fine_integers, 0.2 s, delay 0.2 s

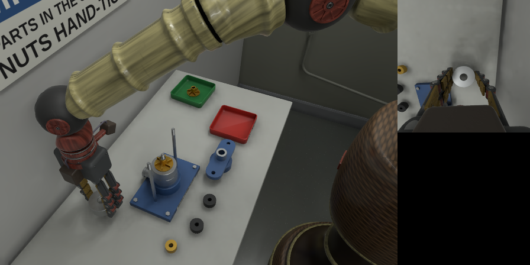R 624 516 47, 0 0 -100, 98 18 0, 58. Camera 229 692 670, 39 -56 -73, -82 -57 0
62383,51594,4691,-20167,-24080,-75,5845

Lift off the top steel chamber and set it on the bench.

62349,51592,2672,-20167,-24079,-89,7361
